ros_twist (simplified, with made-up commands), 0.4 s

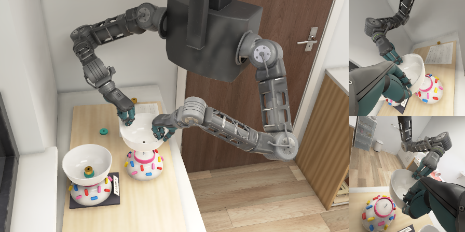R 359 -136 258, 1 8 -100, 0 100 8, 0, tips 15 41 124, 23 57 126, 6 57 126, -10 43 56. L 361 38 263, 0 -7 -100, 2 100 -7, 0, tips 15 -42 123, 24 -57 126, 6 -57 126, -10 -43 56. Base. Camera 1212 577 1183, -67 -39 -63, -54 84 4

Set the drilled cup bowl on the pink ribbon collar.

right_twist: {linear: {x: -0.077, y: -0.043, z: -0.009}, angular: {x: 0.00, y: 0.00, z: 0.00}}
right_gripper: {position: 0.000}
right_thumb: {thumb_x: 0.000, thumb_y: 0.000, thumb_z: 0.000}
right_index: {index_x: 0.000, index_y: 0.000, index_z: 0.000}
right_middle: {middle_x: 0.000, middle_y: 0.000, middle_z: 0.000}
right_ring: {ring_x: 0.000, ring_y: 0.000, ring_z: 0.000}
left_twist: {linear: {x: -0.075, y: -0.043, z: -0.010}, angular: {x: 0.00, y: 0.00, z: 0.00}}
left_gripper: {position: 0.000}
left_thumb: {thumb_x: 0.000, thumb_y: 0.000, thumb_z: 0.000}
left_index: {index_x: 0.000, index_y: 0.000, index_z: 0.000}
left_middle: {middle_x: 0.000, middle_y: 0.000, middle_z: 0.000}
left_ring: {ring_x: 0.000, ring_y: 0.000, ring_z: 0.000}
cmd_vel: {linear: {x: 0.000, y: 0.000}, angular: {z: 0.000}}
